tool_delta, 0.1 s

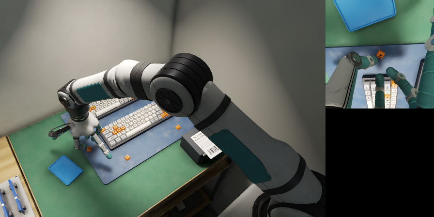R -234 826 544, 1 100 0, 33 -1 94, 26, tips 0 -21 146, 113 -37 129, 12 17 147, -12 17 146, -109 -35 133. Base. Camera 895, 4 75 65, 100 -5 0

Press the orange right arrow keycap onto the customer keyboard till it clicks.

R501498500501501501501t500500500i501500499m500500500r500500500l496499496 B500500500
